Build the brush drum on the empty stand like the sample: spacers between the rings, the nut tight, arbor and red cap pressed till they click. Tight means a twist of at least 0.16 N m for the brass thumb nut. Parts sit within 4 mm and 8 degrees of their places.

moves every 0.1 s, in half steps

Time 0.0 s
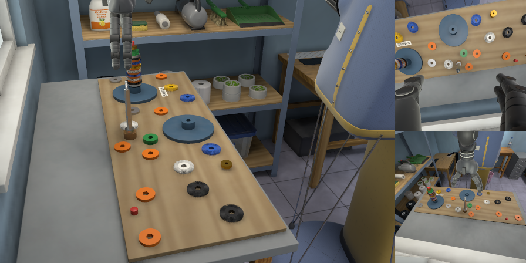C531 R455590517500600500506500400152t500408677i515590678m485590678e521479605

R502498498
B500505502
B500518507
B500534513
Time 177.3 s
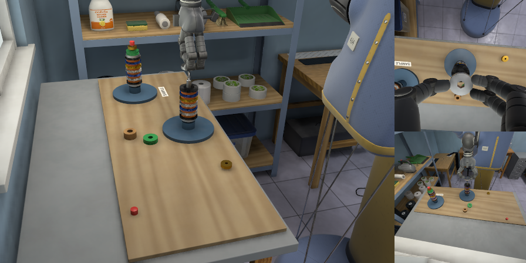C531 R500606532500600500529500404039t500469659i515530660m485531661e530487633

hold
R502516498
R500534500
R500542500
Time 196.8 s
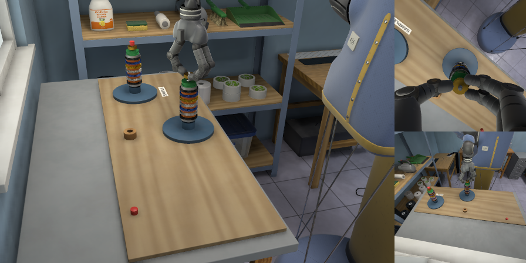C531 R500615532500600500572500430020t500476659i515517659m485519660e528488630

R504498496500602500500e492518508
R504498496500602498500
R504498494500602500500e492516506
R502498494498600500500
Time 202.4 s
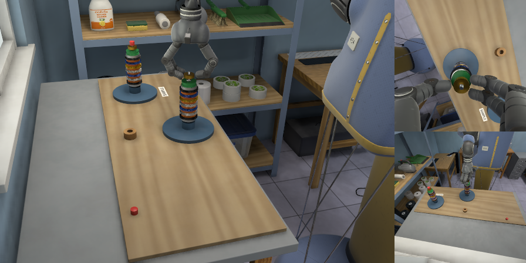C531 R500615532500600499401500515034t500471658i515528660m485527660e535474623

Ri500495500m500495500
Rt500504500i500495499
R502498498500502500500t500503500i500495499m500495500
R502498498500504500500i500495500m500495500
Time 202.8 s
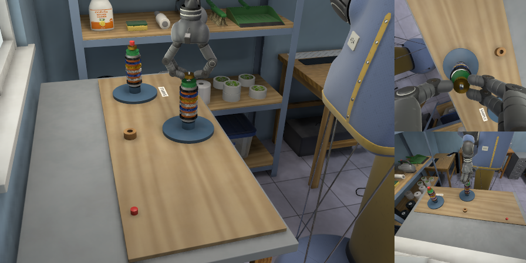C531 R500615532500600499401500515025t500475658i515523660m485522660e535474623

R502498498500506500500t500498500i500500501m500495500
R504498498500514502500t500502498i500497498m500497498
R504498498502524500500t500508495i500493496m500494496
R504498496502540500500t500513494i500490495m500491495e483532517
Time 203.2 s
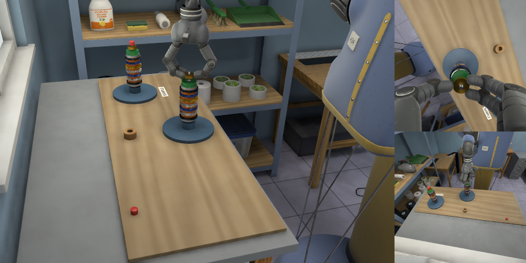C531 R500615532500600500403500525022t500476657i515521659m485520659e534475623

R502496496500560500500e478548529
R502496498498580500500t500512495i500489496m500489496
R502496496500594500500
R502496496500600500500
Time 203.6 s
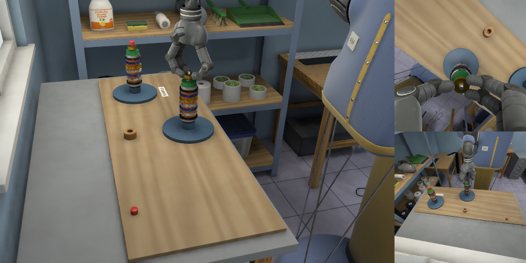C531 R500615532500600499429500571019t500478657i515521660m485519659e530482628

R502496496500602500500i500489495e490518509
R502498496500602500500
R500496496500602498500e492516506
R500496498500600498500
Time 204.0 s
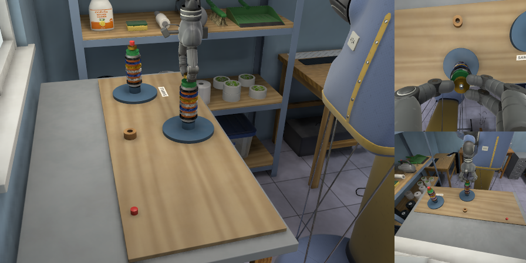C531 R500615531500600500495500600019t500478658i515521660m485519660e529485629

R500498498500602500500
R500498498500602500500e492518508
R500496498500602500500
R500496498500600500500
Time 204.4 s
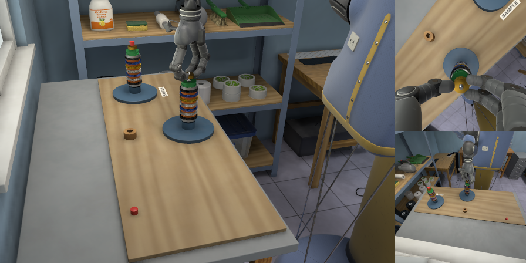C531 R500615531500600500563500578019t500478658i515521660m485519660e527488630

R500498498500602500500e493518510
R500498500500602498500
R502496500500602498500e494516508
R502496500500602500500
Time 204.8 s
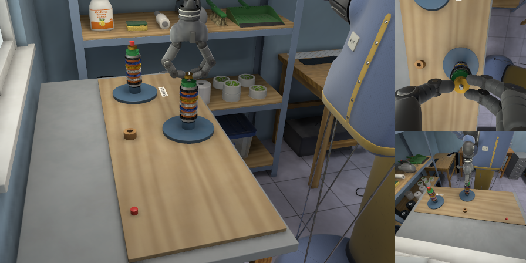C531 R499615532500600500599500516019t500478658i515521660m485519660e526492632

R502496500500600500500e500504504
R502496500500596500500e502498502
R502496500500594500500
R502498500500596500500e497514510
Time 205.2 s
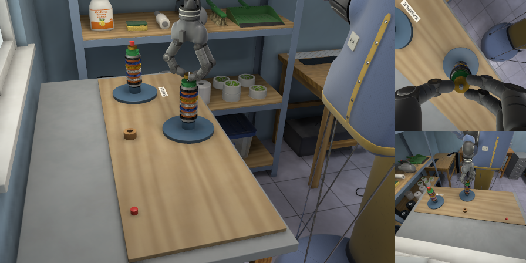C531 R499615532500600500586500449019t500478658i515520660m485519660e526492632

R502498500498600498500
R502496500500602498500e495516510
R502496500500602500500
R504496498500600500500e496514508
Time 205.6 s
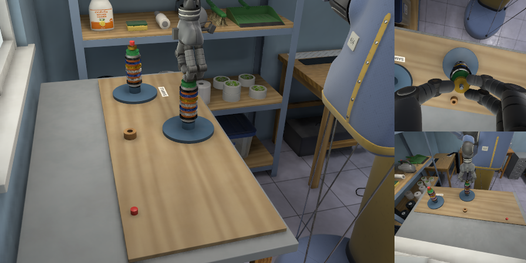C531 R499615532500600500530500405019t500478658i515521660m485519660e524495633

R504496498500602500500
R504496500500602500500e497516510
R504498498498602500500
R504496498498602500500e497514510
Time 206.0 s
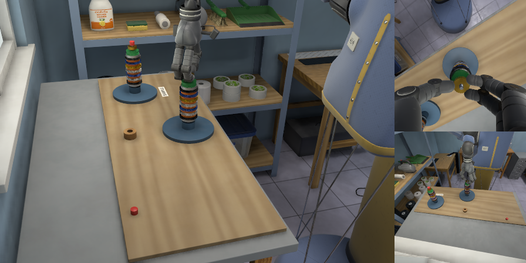C531 R500615532500600500459500409019t500478658i515521660m485519660e524498635

R504496498500602498500
R504496496500596498500e496512504
R502496498500580500500
R502496498500558500500e504494500
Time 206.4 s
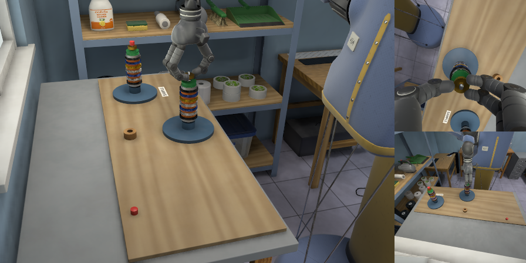C531 R500615532500600500411500454019t500478658i515521660m485519660e523500635

R502496498500530500500
hold
hold
R502496498500498500500t500510495m500491495
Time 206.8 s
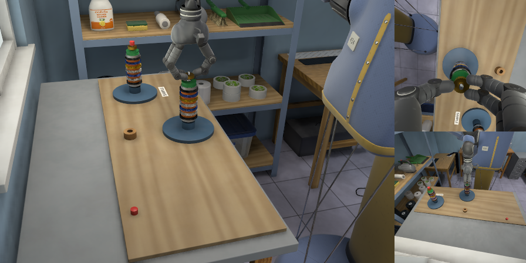C531 R500615532500600500406500467019t500478658i515520660m485519660e523498634

R502496498500494500500t500505498i500495498m500496498
R502496498500488500500t500499500i500501500m500501500
R502498498500480500500t500498500i500502500m500502500e504496506
R502498498500462502500t500497500i500503500m500503500
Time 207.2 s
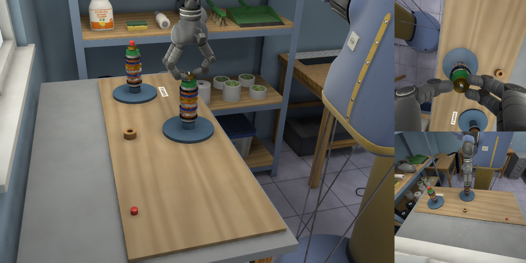C531 R500615532500600500409500459023t500476658i515522660m485520660e524498634

R502498498500442502500t500497500i500504500m500504500
R502498498500422500500t500495501i500505500m500507500e504496502
R500498500500410500500t500496500
R500496498500404502500t500498500e506490498
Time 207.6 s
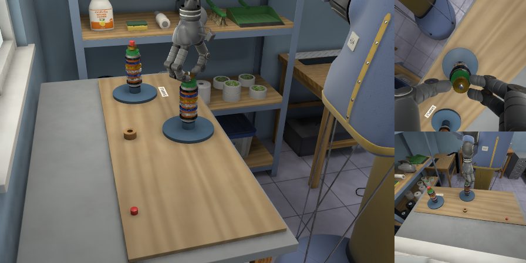C531 R500615532500600499441500419033t500471659i515527660m485526660e525496634

R500496498502402502500m500501500
R502496498502402502500e504488494
R502498496500400500500
R502498496500398500500e504490498
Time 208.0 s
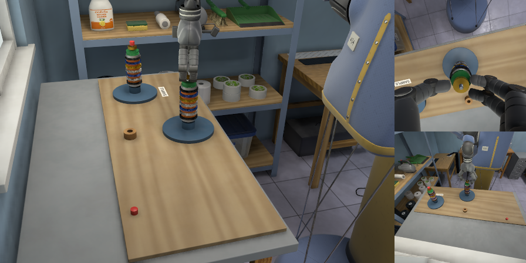C531 R500615532500600500508500400035t500470658i515528660m485528660e525493633

R500498498500398500500
R502496498502398502500e506486494
R502498496500398502500
R504498494500400502500e506488494
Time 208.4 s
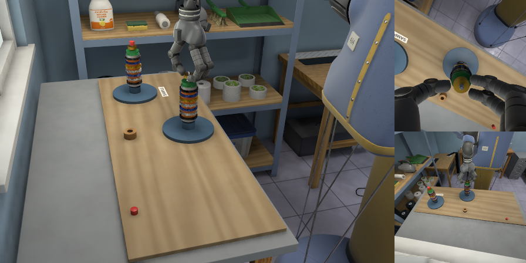C531 R499615532500600500573500432035t500470658i515528660m485528660e527490631

R502498496500400500500
R502496496502398502500e506486492
R502496498500398502500
R504498498500398502500e508486496
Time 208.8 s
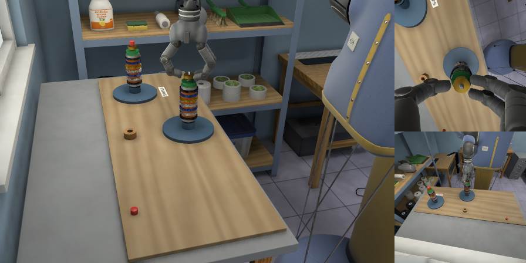C531 R499615531500600500600500498035t500470658i515528660m485528660e528487630

R506498498500398500500
R506498496502398500500e506484492
R504498496500398502500
R504496496500398502500e508486496
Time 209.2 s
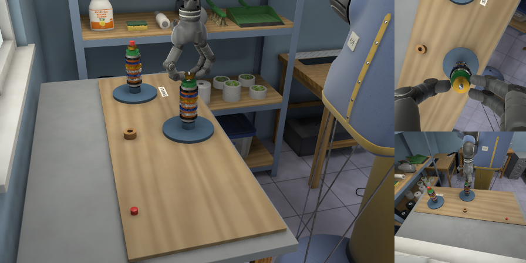C531 R500615531500600500575500566035t500470658i515528660m485528660e529484628

R504496500500400502500
R504498500500400502500e508486494
R504498500500398500500
R504496498500398500500e508486492
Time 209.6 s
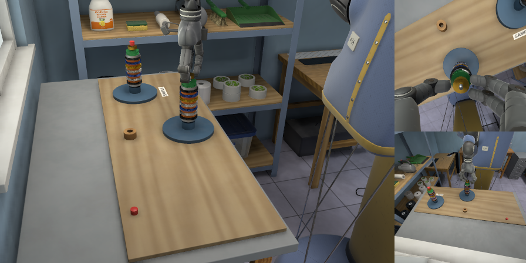C531 R500615531500600500512500599035t500470658i515528660m485528660e531480626

R504498498500398502500
R504498500500398502500
R504498500500398502500e508488494
R504498500502398500500
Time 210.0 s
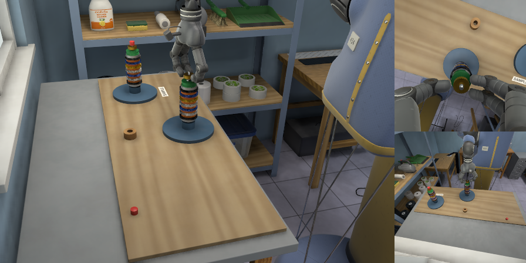C531 R500615532500600499442500582035t500470658i515528660m485528660e533477625

R504496500502400500500e507484490
R502498500500404500500
R502496500500420502500e493520518
R502496500500442502500
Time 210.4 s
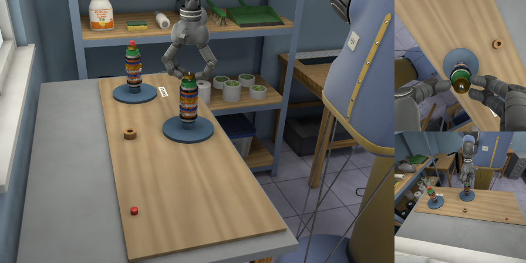C531 R500615532500600500404500528035t500470658i515528660m485528660e534476624

R502498500500470500500
hold
hold
hold
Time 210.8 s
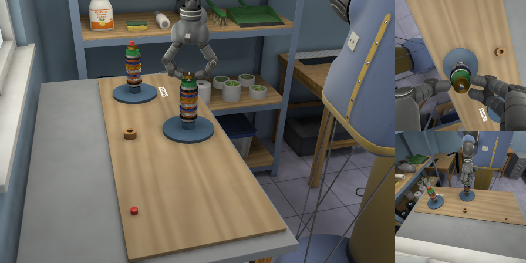C531 R500615532500600500401500515035t500470658i515528660m485528660e533477625

Rt500506501i500495500m500495500
hold
R502498498500502500500t500505500i500495500m500495500
R502498498t500503500i500495500m500495500
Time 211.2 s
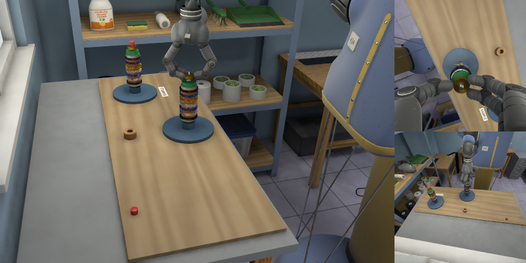C531 R500615532500600500401500516025t500476659i515523660m485523660e533477625

R502498498500504500500t500497500i500495500m500495500
R502498498500508500500t500500499i500498499m500498499
R504498498500514500500t500506496i500495497m500495497
R504498498500522500500t500512493i500492495m500492495
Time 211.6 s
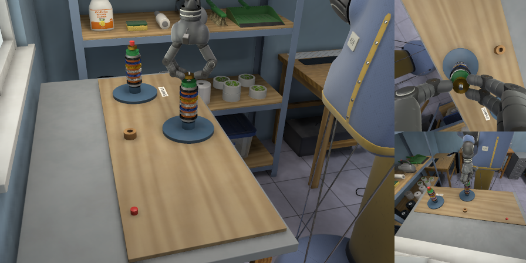C531 R500615532500600500402500521023t500475658i515521660m485521660e533478625

R504496498500540500500t500512493i500490495m500491495
R504496496500560500500t500513494i500489495m500489496
R502496496500580500500t500512495m500490496
R502496496500594500500i500488495e490516509
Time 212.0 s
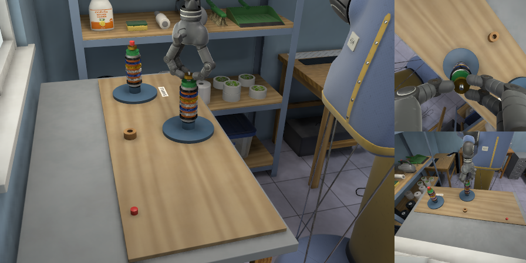C531 R500616532500600500419500558020t500478657i515521659m485519659e531480627

R502496496500600500500
R502496496500602500500
R502496496500600500500e493518510
R502496498500600500500
